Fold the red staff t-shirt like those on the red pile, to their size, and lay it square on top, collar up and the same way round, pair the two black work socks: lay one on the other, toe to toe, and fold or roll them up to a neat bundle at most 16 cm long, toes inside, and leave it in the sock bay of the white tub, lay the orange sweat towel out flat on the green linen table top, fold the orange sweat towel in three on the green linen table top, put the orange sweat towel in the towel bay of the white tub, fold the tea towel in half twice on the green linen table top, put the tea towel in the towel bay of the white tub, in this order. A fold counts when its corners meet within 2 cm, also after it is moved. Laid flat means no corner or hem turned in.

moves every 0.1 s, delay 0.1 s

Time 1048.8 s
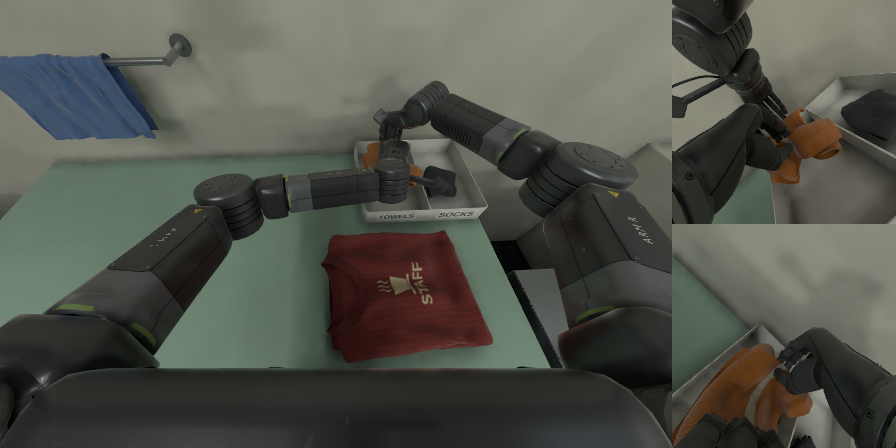C557 R536619404499600506474494596004t518541623i522560626m504558626r487551622l473553609e584566311 L538616375511588547478548415004t517457622i522437626m505438626r487445622l473444609e449582312 E500554

R499510500 L498508500
R498510500 L499508500
R499509500 L499507500
R499509499 L499507500
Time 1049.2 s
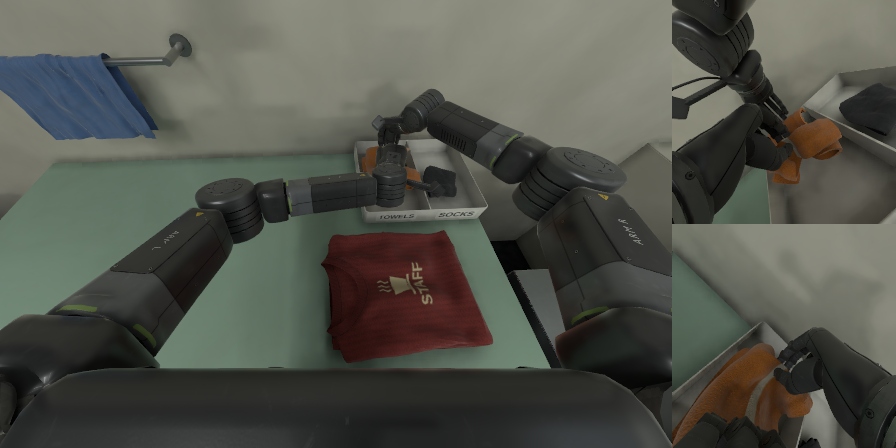C557 R536624405499600506474494596004t518541623i522560626m504558626r487551622l473553609e583568311 L538619375511588547478548415005t517457622i522437626m505438626r487445622l473444609e449584312 E500554

R499509499 L499508499e501501499
R498510499 L499509499
R499510499 L499508499
R499510498 L499508500
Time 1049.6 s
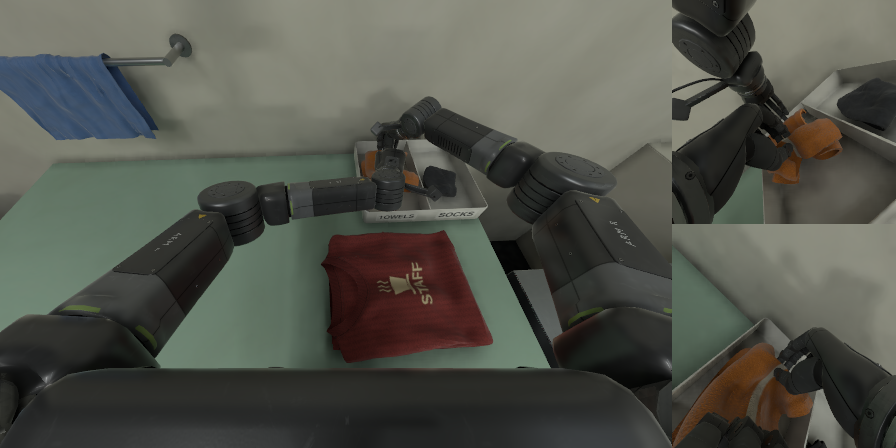C557 R536627405499600506474494596004t518541623i522560626m504558626r487551622l473553609e582570311 L538623376511588547478548415004t517457622i522437626m505438626r487445622l473444609e450585311 E500554

R500509498 L499508499
R500509497 L499507499
R501509496 L499507498
R501509494 L500507497
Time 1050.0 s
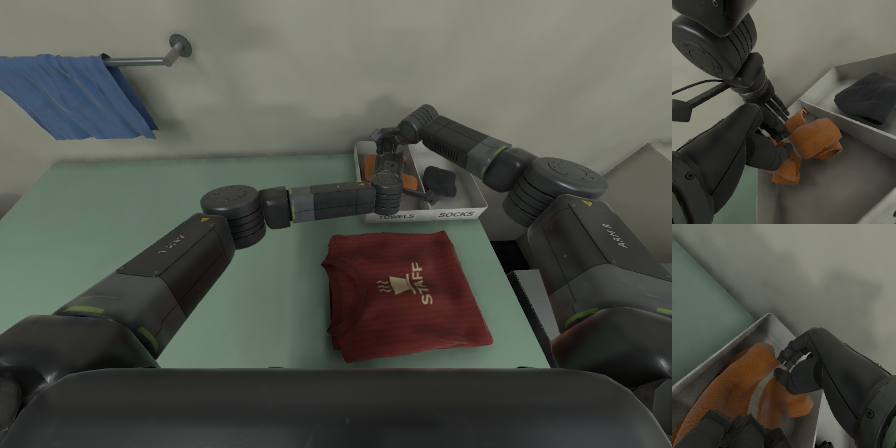C557 R536632405499600506474493596004t518541623i522560626m504558626r487551622l473553609e581573310 L538627376511588547478548415004t517457622i522437626m505438626r487445622l473444609e450587310 E500554

R502508494 L501508496
R501508494 L501507495
R501509495 L501506494
R501510495499500500500e499501501 L501506494
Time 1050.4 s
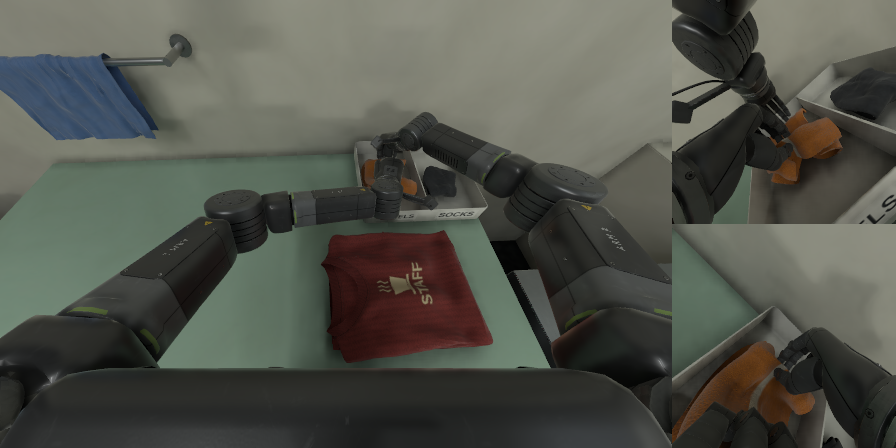C557 R537636403499600507474493596004t518541623i522560626m504558626r487551622l473553609e582574309 L538630375511588547478548415004t517457622i522437626m505438626r487445622l473444609e451589309 E500554

R501509495e499501501 L502506494
R501507496498500499500 L502505494
R501507495 L502504494
R501506496 L501502495
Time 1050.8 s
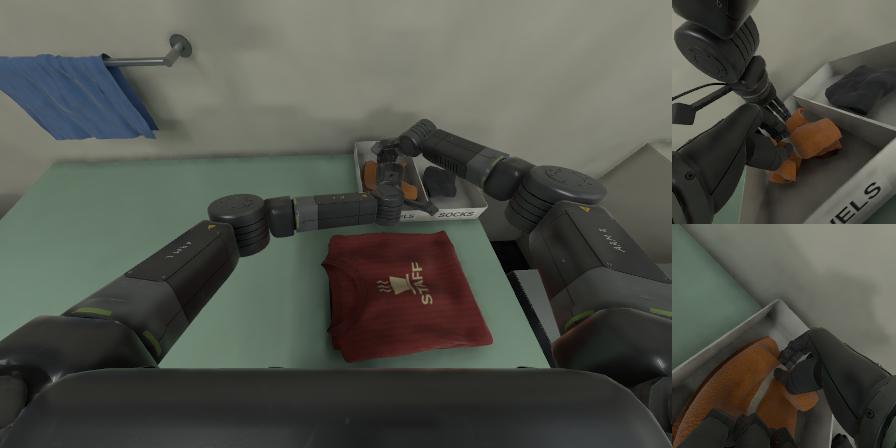C557 R537640402499600505474495596004t518541623i522560626m504558626r487551622l473553609e583575309 L539633373511588547478548415004t517457622i522437626m505438626r487445622l473444609e452591308 E500554

R501506496 L500501496
hold
hold
hold
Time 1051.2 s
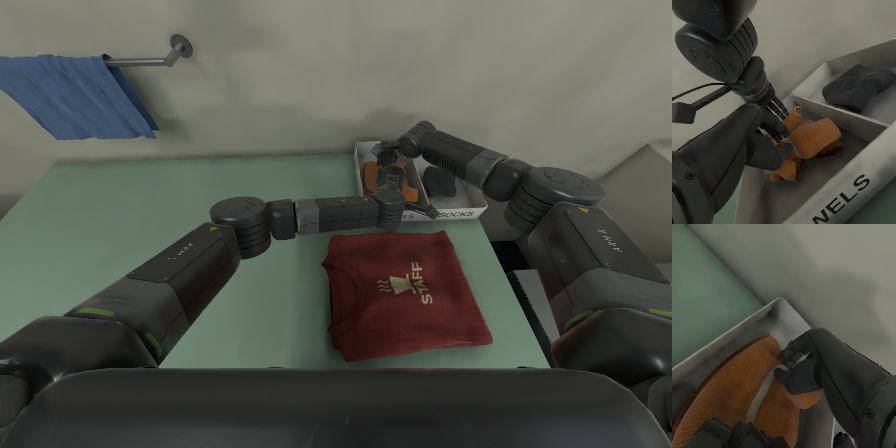C557 R538641402499600505474495596004t518541623i522560626m504558626r487551622l473553609e583576309 L540634372511588547478548415004t517457622i522437626m505438626r487445622l473444609e452592308 E500554

R501504497500500500500
R501503497t499518493i498484494m500492496r500501500l499502500
R500503498500501500500t498505499i499492497m500497498r500505500l499505500
R500503499t497495502i500498499m500501499r500508500l500508500
R500503500t497492502i500501499m500502499r501509500l500507500
